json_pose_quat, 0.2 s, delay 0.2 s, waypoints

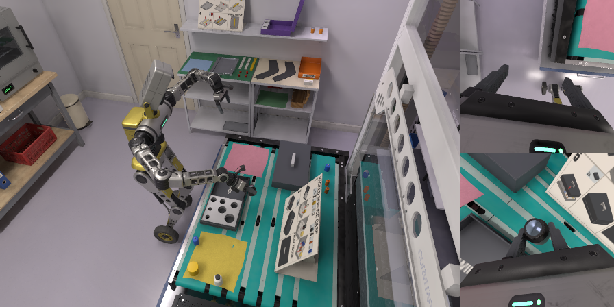R 686 -276 98, 70 19 -69, 62 -64 45, 43. L 405 320 181, 26 0 -97, -16 -99 -5, 110. Base. Camera 826 -1231 1370, -18 68 -71, 98 21 -4
{"right": {"position": [0.686, -0.276, 0.098], "rotation": [0.079, 0.820, 0.416, 0.386], "gripper": 0.043}, "left": {"position": [0.405, 0.320, 0.181], "rotation": [0.014, -0.988, 0.085, -0.131], "gripper": 0.110}, "base": [0.000, 0.000, 0.000]}

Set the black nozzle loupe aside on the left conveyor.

{"right": {"position": [0.699, -0.289, 0.073], "rotation": [-0.036, 0.890, 0.209, 0.404], "gripper": 0.036}, "left": {"position": [0.405, 0.321, 0.182]}, "base": [-0.001, 0.000, 0.000]}
